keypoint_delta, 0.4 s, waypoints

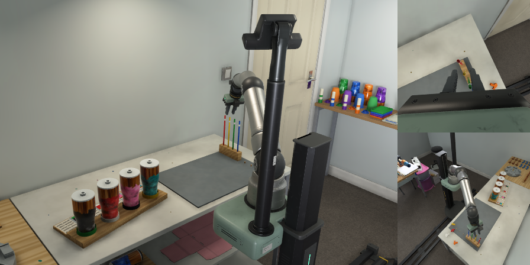R 194 712 2067, -14 91 38, 93 0 36, 28. Base. Camera 986, 1 38 93, 100 -2 0

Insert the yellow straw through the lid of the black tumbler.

R500544500
